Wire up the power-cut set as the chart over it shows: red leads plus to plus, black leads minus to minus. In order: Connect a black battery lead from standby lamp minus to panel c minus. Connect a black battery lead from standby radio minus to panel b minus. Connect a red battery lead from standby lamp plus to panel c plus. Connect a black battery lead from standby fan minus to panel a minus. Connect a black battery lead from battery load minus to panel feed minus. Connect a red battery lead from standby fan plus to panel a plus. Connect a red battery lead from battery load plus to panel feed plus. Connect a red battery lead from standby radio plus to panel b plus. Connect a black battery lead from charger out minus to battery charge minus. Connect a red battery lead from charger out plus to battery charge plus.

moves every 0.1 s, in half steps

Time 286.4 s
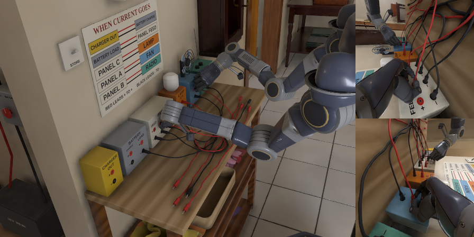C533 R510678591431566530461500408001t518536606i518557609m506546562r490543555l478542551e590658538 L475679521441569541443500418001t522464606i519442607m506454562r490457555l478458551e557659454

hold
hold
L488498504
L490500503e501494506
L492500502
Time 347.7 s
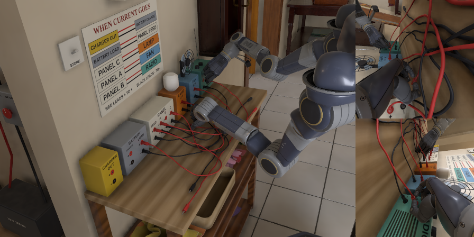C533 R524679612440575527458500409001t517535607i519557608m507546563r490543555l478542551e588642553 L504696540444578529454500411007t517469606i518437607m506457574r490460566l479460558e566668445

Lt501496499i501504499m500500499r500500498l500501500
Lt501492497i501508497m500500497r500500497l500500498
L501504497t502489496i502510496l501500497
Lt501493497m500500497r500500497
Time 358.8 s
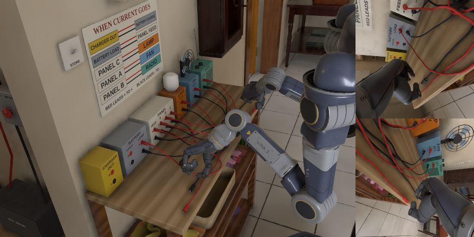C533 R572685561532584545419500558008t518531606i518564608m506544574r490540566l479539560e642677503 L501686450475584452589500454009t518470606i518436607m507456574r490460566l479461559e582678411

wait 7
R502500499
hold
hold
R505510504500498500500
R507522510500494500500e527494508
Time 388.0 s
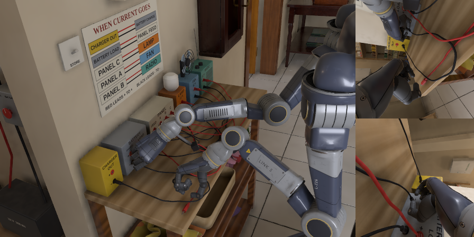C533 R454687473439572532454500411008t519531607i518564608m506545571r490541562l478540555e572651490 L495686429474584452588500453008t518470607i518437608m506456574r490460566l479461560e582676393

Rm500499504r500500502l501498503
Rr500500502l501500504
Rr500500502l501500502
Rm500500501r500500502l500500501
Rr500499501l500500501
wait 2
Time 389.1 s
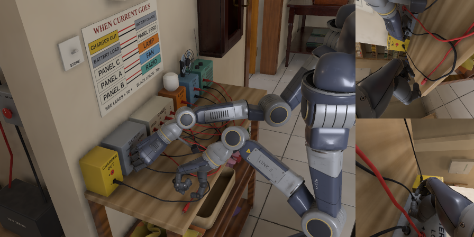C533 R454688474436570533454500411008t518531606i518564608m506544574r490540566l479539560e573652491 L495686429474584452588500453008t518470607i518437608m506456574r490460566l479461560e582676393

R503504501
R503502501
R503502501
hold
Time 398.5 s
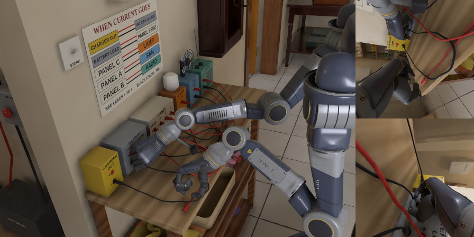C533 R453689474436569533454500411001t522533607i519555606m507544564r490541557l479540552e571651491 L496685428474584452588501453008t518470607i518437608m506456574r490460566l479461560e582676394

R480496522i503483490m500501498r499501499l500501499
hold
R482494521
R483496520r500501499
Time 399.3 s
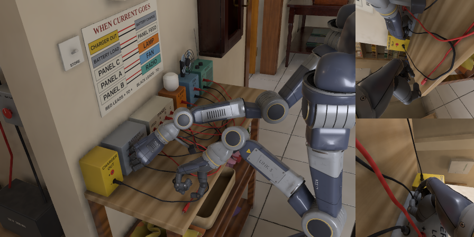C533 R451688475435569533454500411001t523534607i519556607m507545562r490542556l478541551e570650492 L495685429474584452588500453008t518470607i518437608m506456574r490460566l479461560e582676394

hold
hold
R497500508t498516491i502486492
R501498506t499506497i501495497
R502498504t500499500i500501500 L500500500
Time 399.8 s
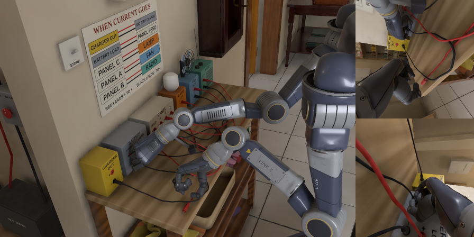C533 R451688475435568534454500411002t523534607i520556607m507545562r490542556l478541551e571650492 L495686429474584452588500453008t518470607i518437608m506456574r490460566l479461560e582676394

R504496500t500498500i500502500
R510490497t500496501i499503500e506506490 L501498497
R515482494t500495501i499504500
R527468491500504500500t498497500i499505500m500499503r500499502l500499502 L501498497
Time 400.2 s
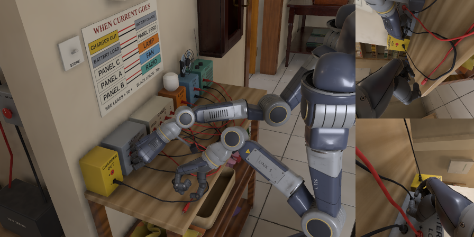C533 R453686474435568534453500412008t523530607i519560607m507545562r490542556l478541551e572652490 L495686428474584452588500453008t518470607i518437608m506456574r490460566l479461560e582676394

R543454491500508500500t496499499m500499507r500497503l501497503
R560442498497518499500t496501499m500499509r500498506l500498505 L504498498
R573440509496526497500t497501500r500499504 L504498498
R579454531495530498500m500500505r500500503l500500502 L501500497
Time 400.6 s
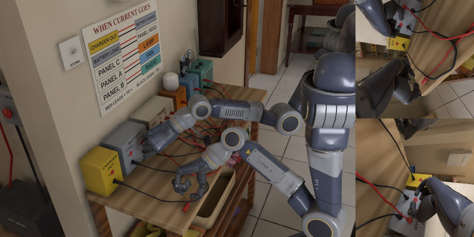C533 R467674474441570541441498419008t519530606i518563607m507544572r490540562l478539556e581659487 L495685427474584452588500453008t518470607i518437608m506456574r490460566l479461560e582676393

R582476552495532498500i499501500r500500502l501500502
R579492565496532497500t499500500r500500502
R576496568496530497500r500500502l501500502 L500498500
R577498570496530497500r500500502l500500502e552528504
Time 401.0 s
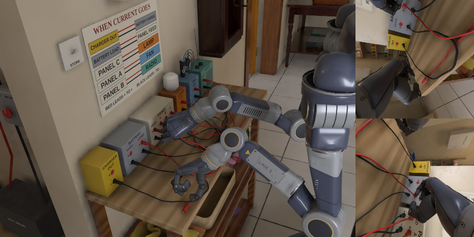C533 R484672489452572550425496435008t518530607i518564607m507544574r490540564l479539558e593668489 L494686427474584452588500453008t518470607i518437608m506456574r490460566l479461560e582676393

R577500570496530497500r500500502 L501498497
R576500568496530497500 L501498497500500500500
R576500568496530497500 L501498497
R577500570495530498500
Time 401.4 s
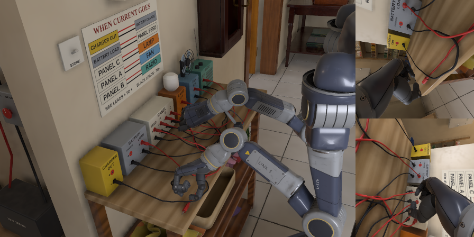C533 R501672504465574557412495453009t518530607i518564607m507544574r490540566l478539559e605673491 L494686427475584452588500453008t518470607i518437608m506456574r490460566l479461560e582676394

R577500570494530497500 L502498499
R576500571495530496500 L501498497
R576500571496530497500
R576500571496528497500 L501500497
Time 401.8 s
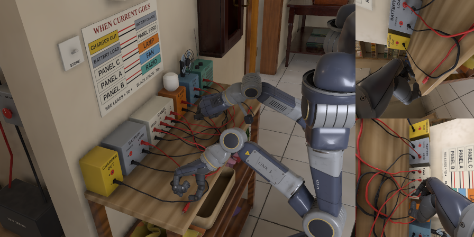C533 R518672519479577560404495473009t518530607i518564607m507544574r490540566l478539559e615676496 L494686426475584452588500453008t518470607i518437608m506456574r490460566l479461560e582676394

R576500571496528497500
R575500569496530497500 L501498497
R576500568495530498500
R576500571495530498500 L499500498
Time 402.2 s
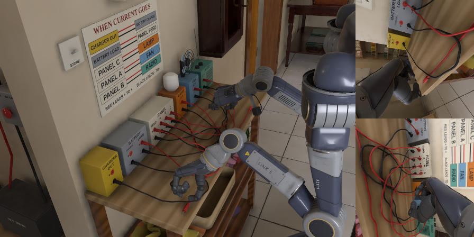C533 R535672534493580560400495495009t518530607i518564607m507544574r490540566l478539559e624678499 L493686426474584452588500453008t518470607i518437608m506456574r490460566l479461560e582676393

R575500569496528497500 L499500498
R575500569496528497500
R575500569496530497500 L501498497
R576506568495530498500 L501498497500498500500
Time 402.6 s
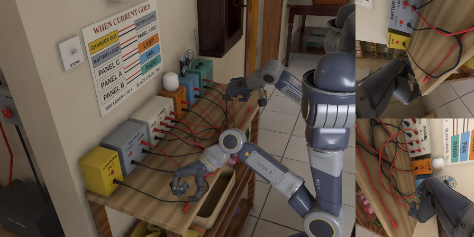C533 R551673550507582557401497517009t518530607i518564607m507544574r490540566l478539559e630678501 L493686425475584452588500453008t518470607i518437608m506456574r490460566l479461560e582676394

R574516567495530498500 L501498497
R566538560495530496500 L501500497
R556554552496528497500
R542552537497522499500 L501500497
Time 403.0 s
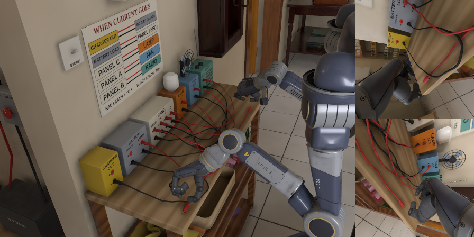C533 R565682562520583551407499537009t518530607i518564607m507544574r490540566l478539559e639677502 L493686425475584452589500454008t518470607i518437608m506456574r490460566l479461560e582676394

R527538522497516499500
R515520510
hold
R502500499
L502498499
hold
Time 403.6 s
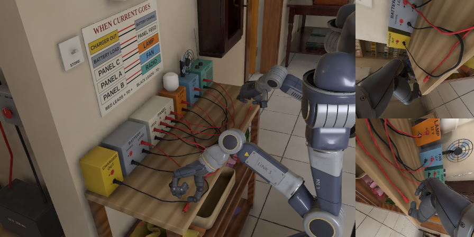C533 R568686564523584549409500542009t518530607i518564607m507544574r490540566l478539559e643677502 L493686425475584452589500454008t518470607i518437608m506456574r490460566l479461560e582676394

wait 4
R499500498 L501500497
hold
hold
hold
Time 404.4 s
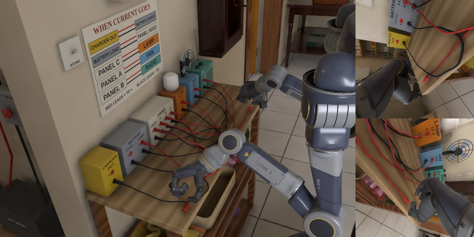C533 R567686564523584549409500542009t518530607i518564607m507544574r490540566l478539559e643677502 L493686425475584452589500454008t518470607i518437608m506456574r490460566l479461560e582676394

R503506501500502500500 L498508488
R505514504e511498508 L493520479
R503520505 L493528479
R503524505 L496534484e497486456
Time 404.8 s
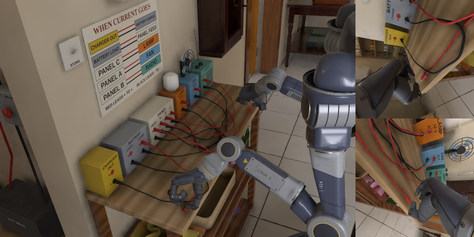C533 R568689565523584549410500543009t518530607i518564607m507544574r490540566l478539559e644676503 L491690421475584452589500454008t518470607i518437608m506456574r490460566l479461560e583675389

R504530507 L500534491
R504528507 L504528503500502500500
R503520505500502500500 L509516513
R503512501 L512504523
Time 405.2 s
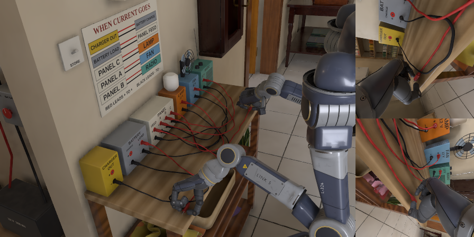C533 R568695566524584549410500544009t518530607i518564607m507544574r490540566l478539559e647676503 L492696422475584452588500453008t518470607i518437608m506456574r490460566l479461560e582673383

R502508499 L513500525
R503506501 L513502520
R500504500 L511504512
R502502499
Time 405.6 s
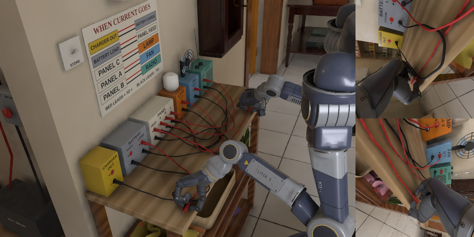C533 R568696566524584549410500544009t518530607i518564607m507544574r490540566l478539559e648675503 L494696426475584452588500453008t517470607i518437608m506456574r490460566l479461560e582674384

L502502499
R502500499 L500502500
hold
hold
Rt500504500i500496500 Lt500496500i500504501
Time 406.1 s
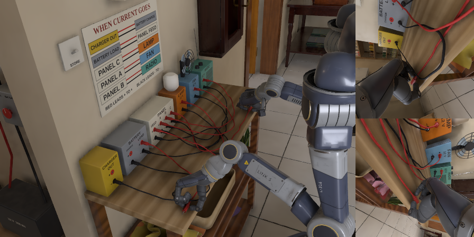C533 R568696566524584549410500544008t517530606i518564607m507544574r490540566l478539559e648675503 L494696426475584452588500453008t517470606i518437607m506456574r490460566l479461560e582674385

Rt500505500 Lt500495500
Ri500495500 Li500505500
R502502499i500495500 Li501505500
R502502499 L503504496i501505500
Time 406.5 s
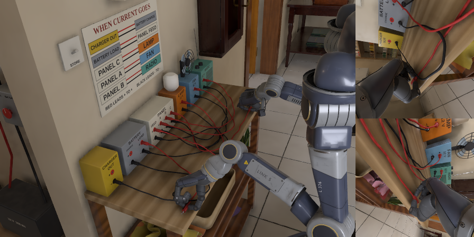C533 R568696566524584549410500544002t517535606i518559608m507544574r490540566l478539559e648675503 L494696426475584452588500453002t517465607i518440608m506456574r490460566l479461560e582674385

Rt500500499i500497499 Lt501500499i501503499
Rt501508495i502491495m500500498r500501498l501501498 Lt502491494i502511494m500500498r500499498l500499498
R502496499t502516490i503485490m500500497r500500497 L504498498t502483489i503517489m500500497r500500497l501500497
R502488499t503518489i504483489m500500497l501500497 L504488498t503481488i504519488m500500497l501500497
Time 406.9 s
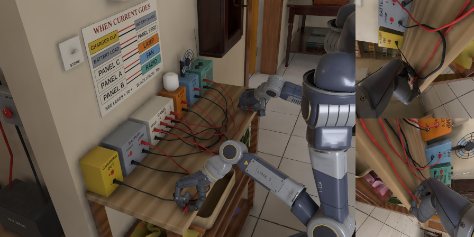C533 R568696566524584549410501544001t518535606i519558607m507544572r490541564l479540558e648675503 L494696426475584452588500453001t518465606i519442607m506456572r490460564l479461558e582674385

R502476499t502518490i503483490m500500497r500500497l500500498 L502476499t502482489i503517489m500500497r500500497l501500497
R502466499t502513493i502486493m500500497r500500497l500500498 L502466499t501486492i502514492m500500497r500500497
R503460501t501509495i502491495m500500497r500500497l500500498 L502460499t501490495i502510495m500500497l500500498
R503460501i502491495m500500497r500500497l501501498 L500460500i501510495m500500497r500500497l500500498
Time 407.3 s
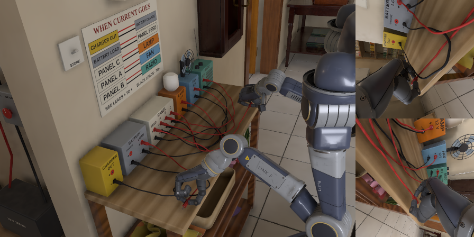C533 R568690566524584549410500543001t518535606i518558608m507544568r490540561l479539555e644676502 L494690426475584452588500453001t518465606i520443608m506456568r490460561l479461555e582675390

R502476499t501509495m500500497l501501498 L499474498m500500497l500499498
R502492499m500500497r500501497l500501498 Lm500500497r500499497l500499498
hold
R502498499m500501498l500501498 Lm500499497l500499498
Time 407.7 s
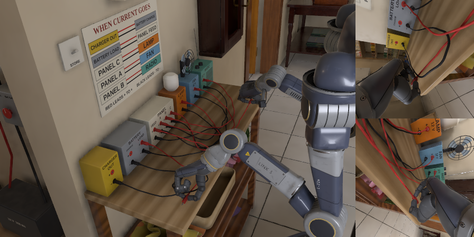C533 R568686566524584549410500544001t518535606i519558608m507544565r490541557l479541552e642677502 L494686426475584452588500453001t518465607i518443608m506456565r490460558l479460552e583676393

hold
Rm500501498r499501499l500501499 Lt500490495r500499499l500499499e505502506
Le512504519
Le515504524
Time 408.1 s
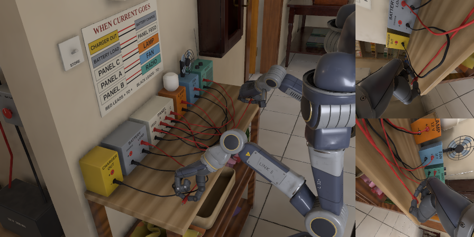C533 R568686566524584549410500544001t518535606i519558608m507545562r490542556l478542551e642677502 L494687426475584452589500453001t518465607i518443608m506455563r490459557l478459551e584676395

Rr500502499 L503498501r499498499e514504522
Le512502519
hold
Le507502514
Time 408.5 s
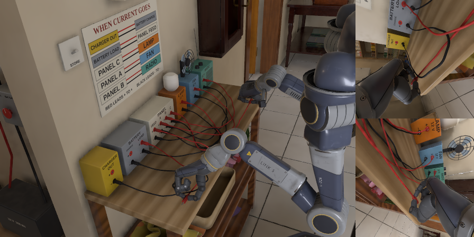C533 R568686566524584549410500544001t518535606i519558608m507545562r490543556l478542551e642677502 L494686426475584452588500453001t518465607i518443608m506455563r490457556l478459551e586677399

hold
Le507502514
hold
Le507500512
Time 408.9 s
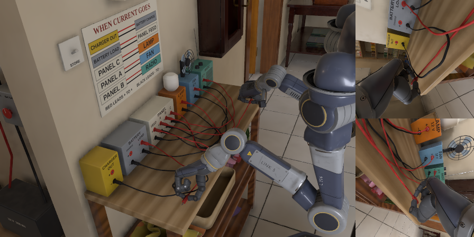C533 R568686566524584549410500544001t518535606i519558608m507545562r490543556l478542551e642677502 L494686426475584452588500453001t518465607i518443608m506455563r490457556l478459551e588677401

hold
hold
Le505502509
hold
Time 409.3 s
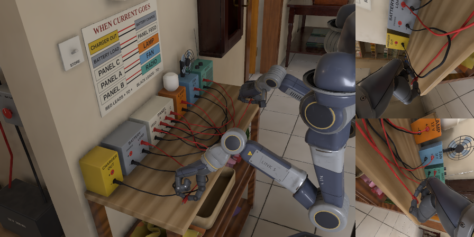C533 R568687566524584549410500544001t518535606i519558608m507545562r490543556l478542551e642677502 L494687426475584452588500453001t518465607i518443608m506455563r490457556l478459551e589677403

hold
Le506500511
hold
hold
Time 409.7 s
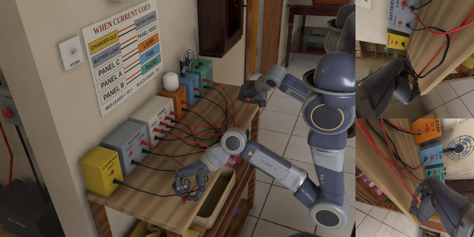C533 R568686566524584549410500544001t518535606i519558608m507545562r490543556l478542551e642677502 L494686426475584452588500453001t518465607i518443608m506455563r490457556l478459551e590677405

R510492497508502498500 L509494495495500503500e513498507
R522484491517504493500 L517488489489500506500
R549478477521504489500 L532480479482498509500
R568474466527504486500i502490494 L547478473479500511500
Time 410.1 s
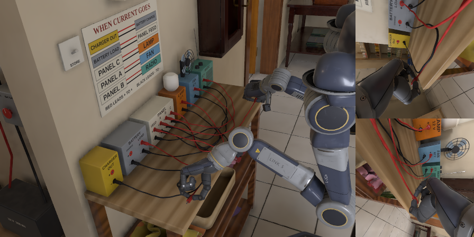C533 R575683563530575558411500546001t518535606i519558608m507545562r490543556l478542551e649675504 L499683423471577444589500454001t518465607i518443608m506455563r490457556l478459551e594676404

R563464460529498487500t501511494i502488493 L561480466477500512500t501489494i502511494
R539454459527492486500t501513493i502486491 L561478466477500512500t501487493i503513493
R492444463523486488500t502515492i501485490 L536464479481506512500t501485491i503515491
R447440467518480491500t502517490i501483488 L503452494483512511500t502483490i504516490
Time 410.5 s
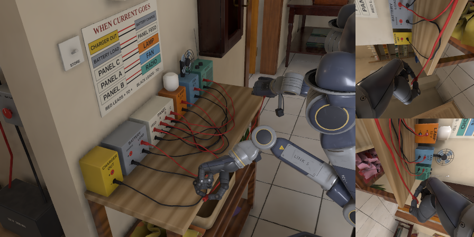C533 R579671556530560574408499538001t518535607i518557608m507545562r490543556l478542551e659671510 L508676417462565434587501451001t518465607i518443608m506455563r490457556l478459551e608671398

R423454457511476494500i503484489 L475448509484516508500
R419476445504472498500t501513493i503488492l500500499 L460452514488520507500t501488493i502512493m500499499r500499499l500499499
R421490435502470499500t500509496i501491495 L462466513493524504500t501490494i502510494
R424494433500470500500t500510494i502491494 L467480510496526502500t501488493i503512493
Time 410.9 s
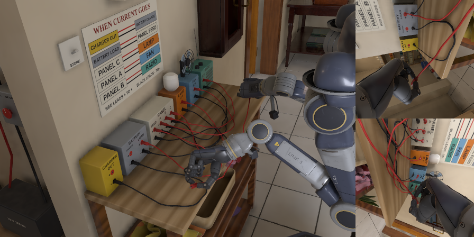C533 R561666544515557581402500518001t519535607i518557608m507545562r490543556l478542550e644676508 L500667420449558436578500437002t518465607i518443608m506454562r490456555l478458550e602674400

R425494431500470500500t500509495i502492495 L469490510500528500500t501486492i503514492
R424496432500470500500 L469494510500528500500t502484491i502515490m500501501l501501501
R422498433498472501500 L466496509501528502500t503483490i499516488
R423498434498472501500t500510495i501490494l500500501 L464496510501528502500t504483491
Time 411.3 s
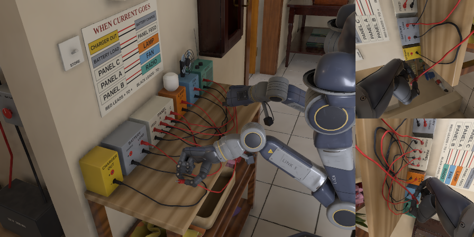C533 R543666529497557582400500497001t518535607i519557608m507545562r490543556l478542550e633678504 L492666423437558448563500423001t516465606i518443609m506455563r490456555l478458551e599675403

R424496433501470502500t500509496i501491495 L466496509500528500500t504486493i503514491
R424496433501470502500t501511494i503490494 L466496509500530500500t504484490i504515489
R424496433498470501500t501513492i503488492 L464496510502530499500t504482489i504517488
R424496433498470501500t501515491i502486490l501500500e455494470 L464496510502528499500t503480487i504518486
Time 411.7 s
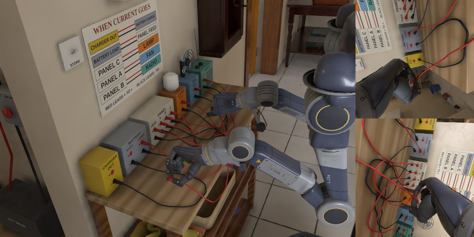C533 R525665514479557579403500475001t518535606i519557608m507545562r490543556l478542551e622678499 L483665425427558463545500411001t519465607i518444608m506455563r490456555l478458551e592677407

R425496435500470500500t502516490i502484489 L464496510500528500500t502482489i504516489
R424496433500470500500t502519489i504483488 L464496510501528502500t501480488i504518488
R424496436498470501500t502520488i503482487 L464496510501528502500t501481488i504517488
R425496438498470501500i504482487 L464496510500530500500t501485491i503514491m500499499l500499499
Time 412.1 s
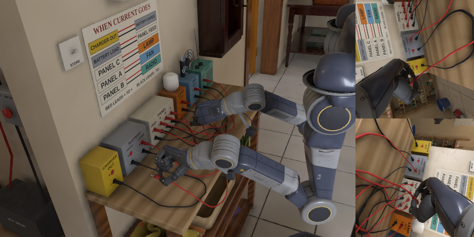C533 R507664499463557573411501454001t519535607i519557608m507545562r490543556l478542551e611675493 L474665428421558479525500403001t519465607i518443608m506455563r490456555l478458551e582678410

R425496438499470503500 L464494510500530500500t500490494i502510494
R424498436499470503500 L464496510500528500500t500489494
R425498438498470501500 L464498510500528500500t500490494
R424500441498470501500 L465500511500528500500t500490495l500501501
